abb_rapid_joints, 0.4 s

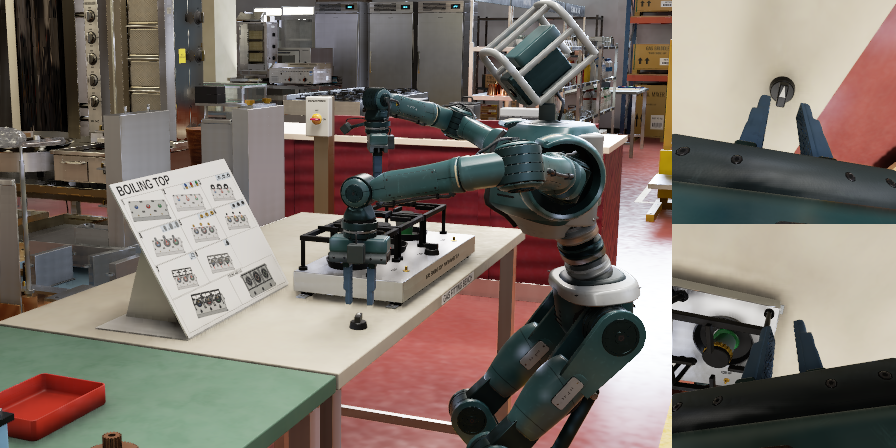R joints 122 73 -103 109 -75 104 37, 386 -362 1010, -1 -1 -100, 0 -100 1, 23. L joints 114 61 -124 90 -78 78 -81, 481 390 880, 0 0 -100, -97 26 0, 31. Torso joints 314. Base. Camera 603 2192 1362, -4 -98 -18, -100 4 0
T_ROB_R: MoveAbsJ [122.1,73.0,-103.1,109.3,-75.1,104.4,37.1], vmax, fine, tool0;
T_ROB_R: g_MoveTo 23.0;
T_ROB_L: MoveAbsJ [114.4,60.9,-124.0,89.7,-78.1,78.2,-81.1], vmax, fine, tool0;
T_ROB_L: g_MoveTo 30.6;
Set_torso [313.5];
Set_base [0.0,0.0,0.0];

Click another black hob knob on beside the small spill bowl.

T_ROB_R: MoveAbsJ [122.1,73.0,-103.1,109.3,-75.1,104.4,37.2], vmax, fine, tool0;
T_ROB_L: MoveAbsJ [111.0,60.5,-124.5,89.6,-79.5,74.1,-77.2], vmax, fine, tool0;
Set_base [0.0,0.2,0.0];
